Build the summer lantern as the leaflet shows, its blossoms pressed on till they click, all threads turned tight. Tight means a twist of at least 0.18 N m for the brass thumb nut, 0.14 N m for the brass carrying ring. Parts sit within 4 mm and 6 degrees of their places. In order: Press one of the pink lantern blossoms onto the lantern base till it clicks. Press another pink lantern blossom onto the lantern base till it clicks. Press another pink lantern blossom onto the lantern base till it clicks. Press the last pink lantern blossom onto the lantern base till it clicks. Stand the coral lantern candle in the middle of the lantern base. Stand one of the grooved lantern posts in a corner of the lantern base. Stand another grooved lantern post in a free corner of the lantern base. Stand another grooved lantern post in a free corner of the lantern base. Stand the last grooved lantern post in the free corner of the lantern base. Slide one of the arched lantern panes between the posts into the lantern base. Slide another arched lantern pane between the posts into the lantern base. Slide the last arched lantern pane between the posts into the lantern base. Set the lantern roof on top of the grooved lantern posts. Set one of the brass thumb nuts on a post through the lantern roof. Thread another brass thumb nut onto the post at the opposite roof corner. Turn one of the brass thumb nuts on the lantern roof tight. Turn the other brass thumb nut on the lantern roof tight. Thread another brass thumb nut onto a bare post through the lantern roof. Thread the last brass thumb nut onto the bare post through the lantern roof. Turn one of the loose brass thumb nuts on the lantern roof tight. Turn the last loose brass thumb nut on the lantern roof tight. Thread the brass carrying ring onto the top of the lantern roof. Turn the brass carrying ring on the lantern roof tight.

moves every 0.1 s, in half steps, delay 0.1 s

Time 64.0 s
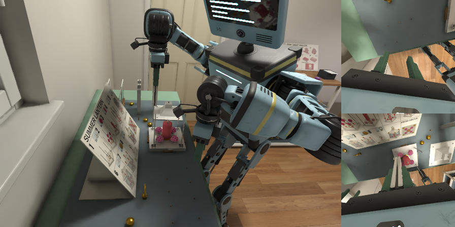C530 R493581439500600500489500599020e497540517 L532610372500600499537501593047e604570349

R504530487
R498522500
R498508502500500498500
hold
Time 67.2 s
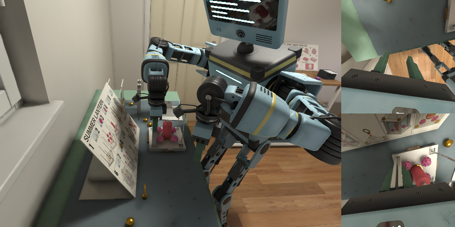C530 R494634436501600501489499599020e490564511 L532610372500600499537500593047e604570349

R500500500500500500516
hold
hold
R500500500
R500490500
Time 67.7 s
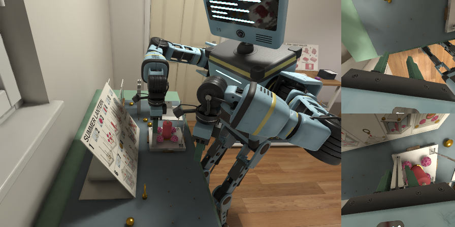C530 R494634436501600501489499599036e490564511 L532610372500600500537500593047e604570349

R500472500
R500448500
R500428500e509460504
R500418502e511454506
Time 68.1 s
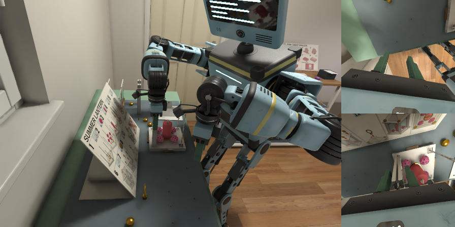C530 R494626436501600500489500599036e491558512 L532610372500600499537500593047e604570349

R500414502
R493422519
R483440550
R473466576
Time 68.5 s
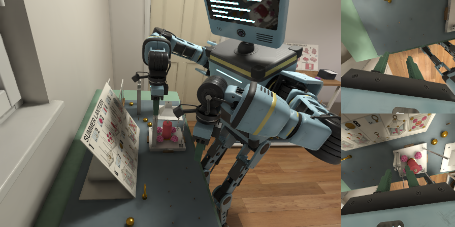C530 R494610438501600500489500599036e492552515 L532610372500600500537500593047e604569349

R467494589
R466512595500500500500e483506595
R464516596e489506596
R464516594e495510594
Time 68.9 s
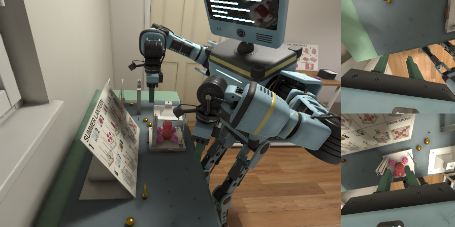C530 R487607456501600500489500599036e488551533 L532610372500600500537500593047e604570349

R466514594e498512592
R466516595
R466518595
R466516594500500502500
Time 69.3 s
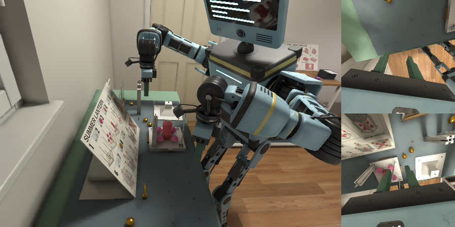C530 R479610477501600500489500599036e488554554 L532610372500600500537500593047e604570349

R464516596
R466516594e522518579
R467516589
R473512574
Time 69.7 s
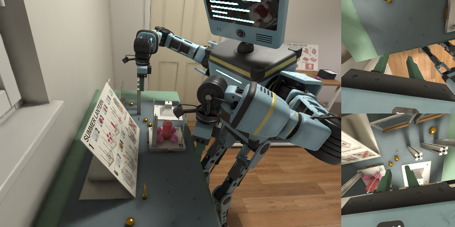C530 R472614498500600500489500599036e492559573 L532610372500600500537500593047e604570349

R479508555
R487504531
R496502511
hold
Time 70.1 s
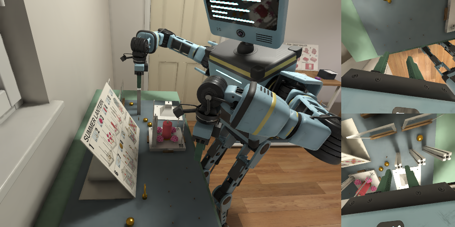C530 R467616511500600500489500599036e496563582 L532610372500600499537500593047e604570349

R500500500
hold
R500508500500500500504
R502522498
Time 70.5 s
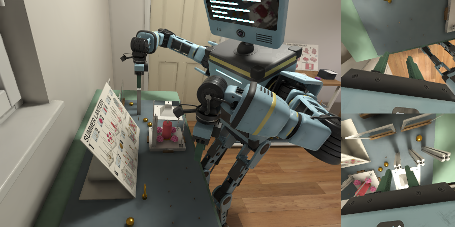C530 R467616511500600500489500599036e496563583 L532610372500600499537500593047e604570349

R502538498
R500554500
R500562500
R500562500e495516497
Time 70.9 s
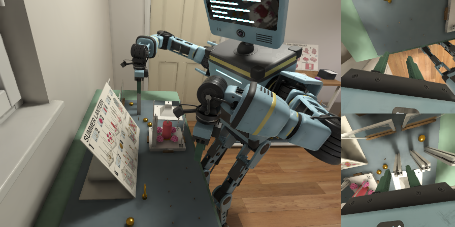C530 R467627511500600500489500599040e495567583 L532610372500600499537500593047e604570349

R500554500e498508498
R500542498
R500526498
hold
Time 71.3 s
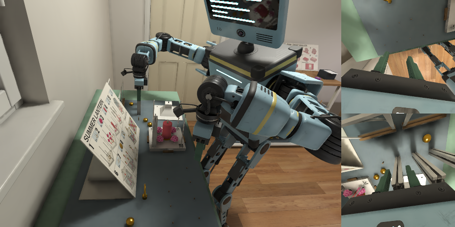C530 R467637511500600500489500599040e494569582 L532610372500600500537500593047e604569349

hold
R500500502
hold
R500500500500500500469
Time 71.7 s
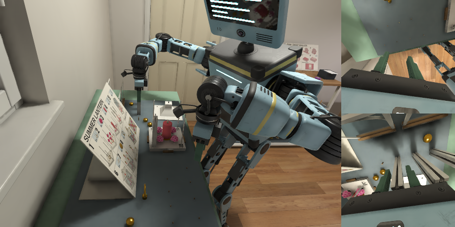C530 R467637511500600500489500599040e494569582 L532610372500600499537500593047e604569349

hold
hold
hold
hold
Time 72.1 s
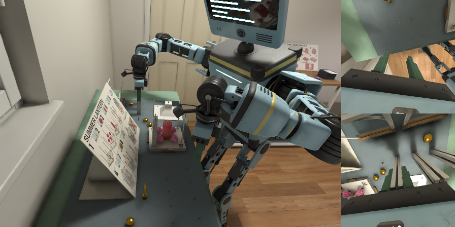C530 R467637511500600500489500599020e494569582 L532610372500600499537500593047e604569349

hold
R500490500
R500470500
R502446498
R507422493
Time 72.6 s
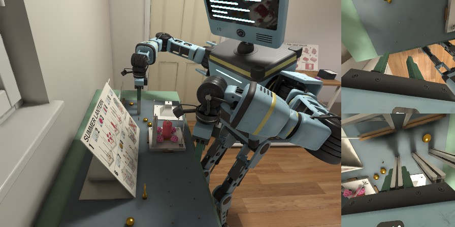C530 R467632511500600500489500599020e495567582 L532610372500600499537500593047e604569349

R519416480
R535424459
R548438440e487460460
R557450431e486460448
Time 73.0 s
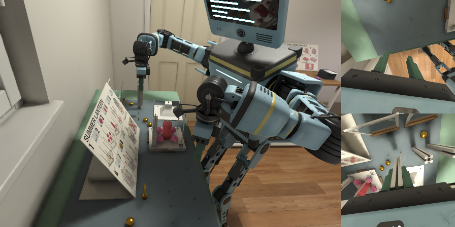C530 R472617506500600500489500599020e494563580 L532610372500600499537500593047e604569349

R560456428e485462440
R562458428500500498500e489460437
R562456426
R562458428
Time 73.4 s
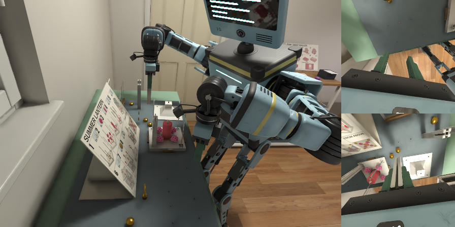C530 R484606490500600500489500599020e492553567 L532610372500600499537501593047e604570349

R560456428
R560458428e503460426
R560458426e509458425
R562458426e514460420
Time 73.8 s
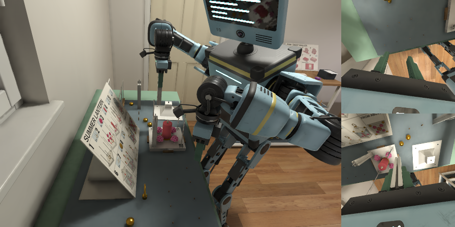C530 R498597474500600500489500599020e491545551 L532610372500600499537500593047e604570349

R560460428e518464421
R560454426
R560458428
R560460428
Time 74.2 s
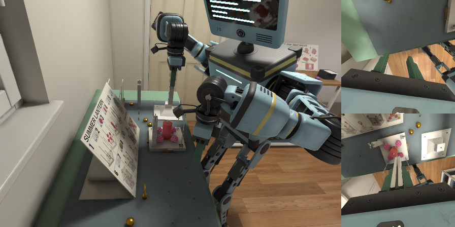C530 R511587458500600500489500599020e495536533 L532610372500600499537500593047e604570349

R559466430e537474422
R555480433e536480430
R542502452e523494449
R518524478e504508477
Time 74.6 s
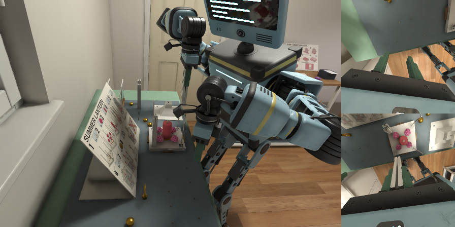C530 R524581443500600500489500599020e503531516 L532610372500600499537500593047e604570349

R501530496500500498500e493512495
hold
hold
hold
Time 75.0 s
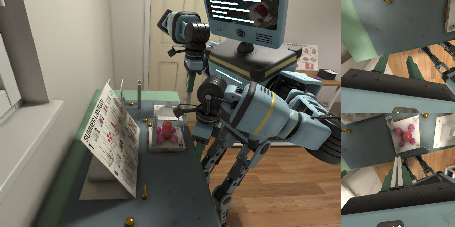C530 R526585440501600500489500599020e503533513 L532610372500600499537501593047e604569349

hold
R498508500
R498514498
R498516498
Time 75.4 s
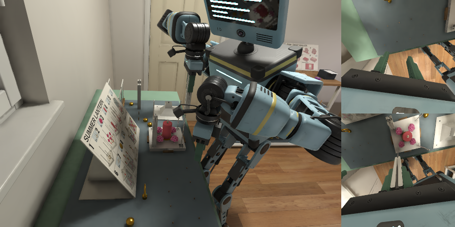C530 R526585440501600500489500599020e503533513 L532610372500600499537500593047e604570349

R500514498
R500514500
R500512500
R500508500
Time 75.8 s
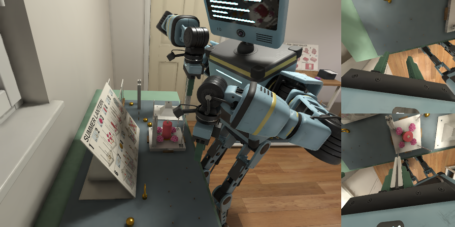C530 R526589439501600500489500599020e502534513 L532610372500600500537500593047e604570349

hold
hold
hold
R500516500
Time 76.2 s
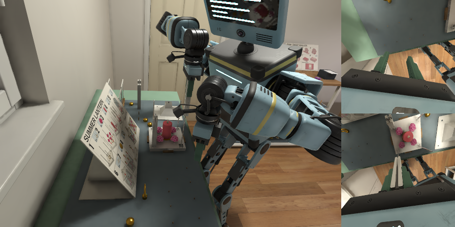C530 R526590439501600500489500599020e501535512 L532610372500600499537500593047e604570349

R500536500
R500558500
R500572500e487526494
R500580500e488526492
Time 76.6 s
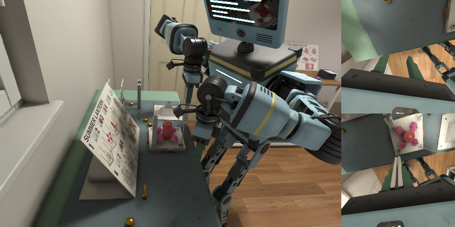C530 R526599439501600500489500599020e500538512 L532610372500600499537500593047e604570349

R500582500
R500582500
R498582500
R498576500
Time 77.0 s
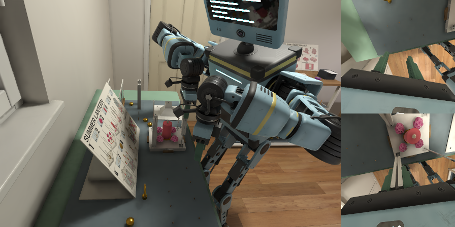C530 R526620439501600500489500599020e496547508 L532610372500600499537500593047e604570349

R498568500
R500550502e498516490
R500532500e502508489
R500520500500498500500e501506494
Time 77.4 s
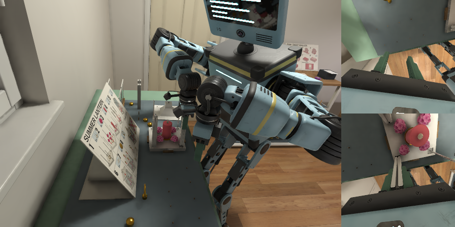C530 R526631440501600500489500599020e495552506 L532610372500600499537500593047e604570349

R500516500e498508498
Re500504498
R500504500
hold
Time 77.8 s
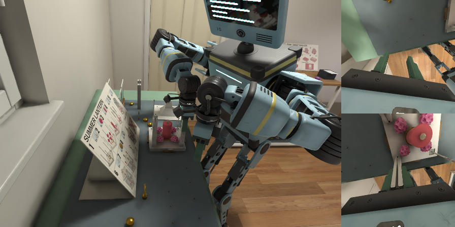C530 R526633439501600500488500599020e495553506 L532610372500600499537500593047e604570349

hold
R500500500
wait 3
R500500500500500500516
hold
hold
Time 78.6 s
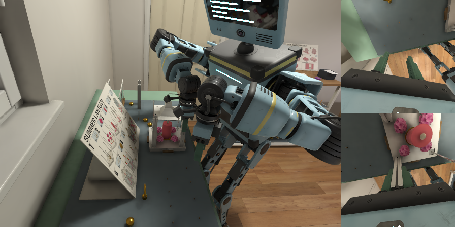C530 R526633439501600500488500599026e495553506 L532610372500600499537500593047e604570349

hold
R500494500
R500476500
R500454502
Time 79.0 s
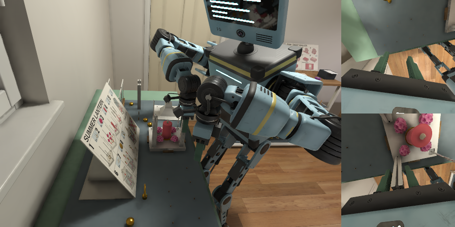C530 R526632440501600501488500599036e495553506 L532610372500600499537500593047e604570349

R500432502
R500416502
R498410502e513458516
R490418514e509458529
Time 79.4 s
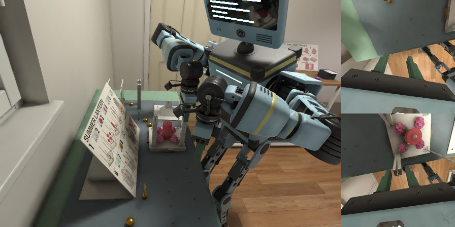C530 R526616440501600500488500599036e496547509 L532610372500600499537500593047e604570349

R471438542
R453464567
R442490582
R440506586e476510594
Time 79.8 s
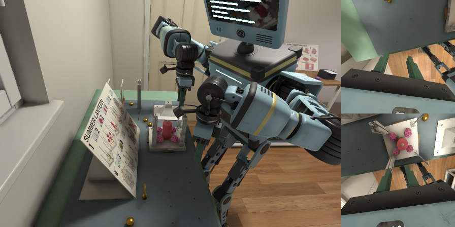C530 R519605450501600500488500599036e495541521 L532610372500600500537500593047e604570349

R440514586e483512595
R440514586
R440514586
R440510586500502502500
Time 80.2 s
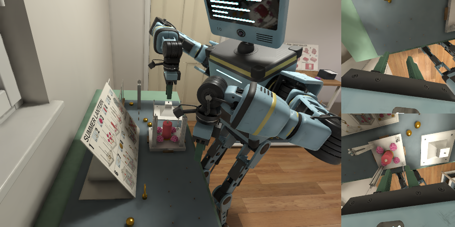C530 R505607470501600500488500599036e491544542 L532610372500600500537500593047e604570349

R440512586e507522592
R440512584
R440512584
R440512586
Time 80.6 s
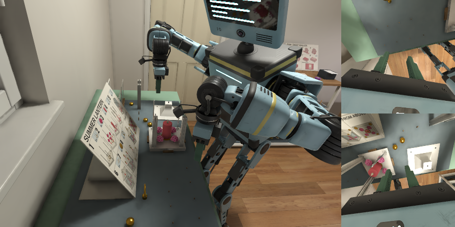C530 R492610488500600500489500599036e491550563 L532610372500600500537500593047e604570349

R440512586e524528575
R440512586
R440512586
R440512584
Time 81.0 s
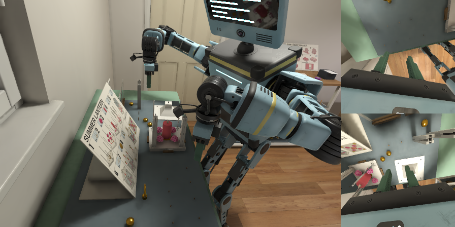C530 R479613508501600500489500599036e496558581 L532610372500600500537500593047e604570349

R442512582500500502500
R450510572
R463506553e519512525
R475504533e511504514
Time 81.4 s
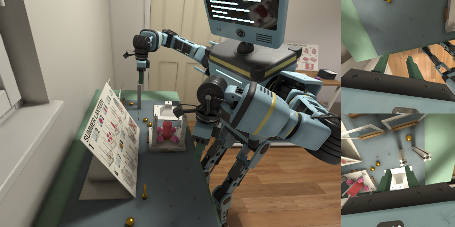C530 R467615524500600500489500599036e502565592 L532610372500600499537500593047e604570349

R488502514e505500505
hold
hold
hold
R502514498500500500504
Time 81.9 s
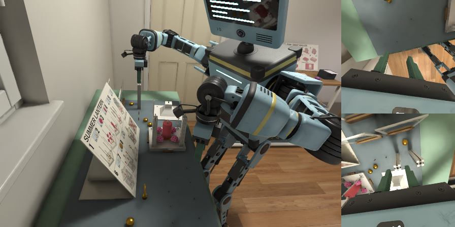C530 R465615527500600500489500599036e504565594 L532610372500600500537500593047e604570349

R501532496
R502550498
R500560500
R500564500
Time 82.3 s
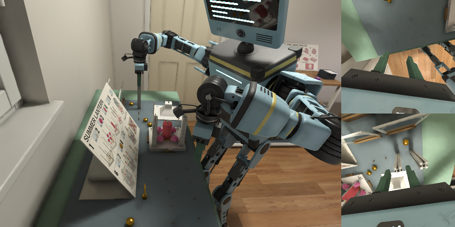C530 R465622527500600500489500599040e503567594 L532610372500600499537500593047e604570349

R500560500
R500550500
R500534500
R500518498
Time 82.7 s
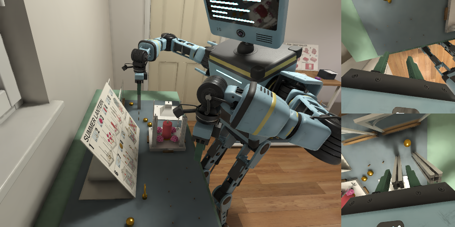C530 R465635527500600500489500599040e503571594 L532610372500600499537500593047e604570349

hold
R500500500
hold
R500500500500500500469
hold
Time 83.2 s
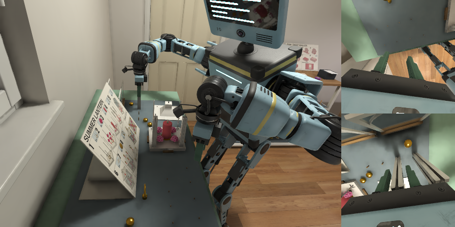C530 R465637527500600500489500599040e502571594 L532610372500600499537500593047e604570349

hold
hold
hold
hold
R500496500
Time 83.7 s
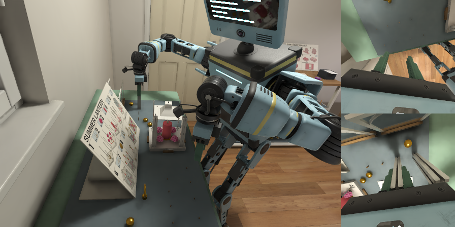C530 R465637527500600500489500599020e502571594 L532610372500600499537500593047e604570349

R500480500
R500460500e502484500
R503436495e502476498
R506418489e499474494
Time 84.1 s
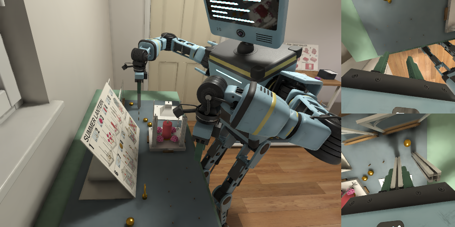C530 R465631527500600500489500599020e503570594 L532610372500600499537500593047e604570349

R513414469e491472481
R521420449e481464465
R529432434e477456453
R533440425
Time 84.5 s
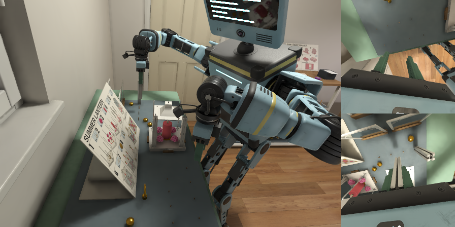C530 R469613519500600500489500599020e501563590 L532610372500600499537500593047e604570349

R535444423
R534444421
R534444421
R532444421e488452433
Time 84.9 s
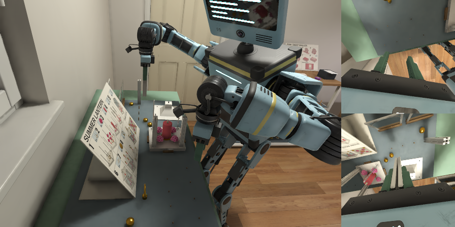C530 R476600501500600500489500599020e496554577 L532610372500600499537501593047e604570349

R532444421e493450430
R533444423e497454429
R535446423500500498500e499460427
R535444423e503462426
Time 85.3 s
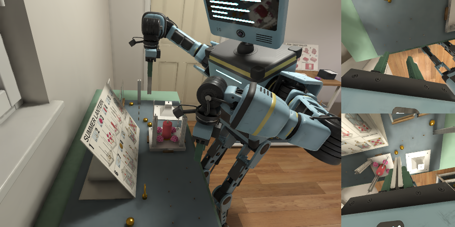C530 R485586482500600500489500599020e494541558 L532610372500600499537500593047e604570349

R532462427e506468430
R527482436
R517506460
R506528487
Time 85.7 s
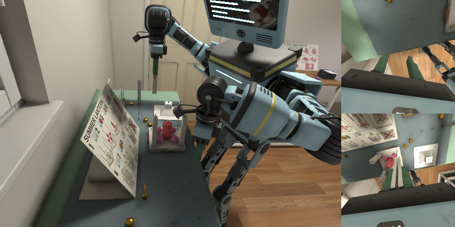C530 R490581469501600500489500599020e495537546 L532610372500600500537500593047e604570349

R498524500
R498508502
hold
hold
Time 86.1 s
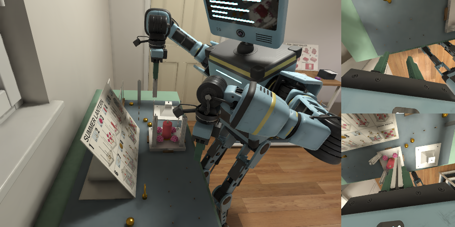C530 R490585469501600500489500599020e494538545 L532610372500600499537500593047e604570349

R500508500
R498514500
R498516500
R500516498
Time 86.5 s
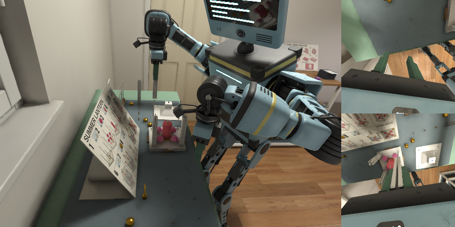C530 R490587468501600500489500599020e494539545 L532610372500600499537500593047e604570349

R500516498
R500514500
R500508502
hold
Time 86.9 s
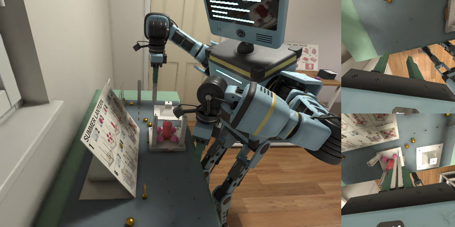C530 R490590468500600500489500599020e493540545 L532610372500600500537500593047e604570349

R500500500
hold
R500502500
R500516500
R500536500
R500556500e492516501
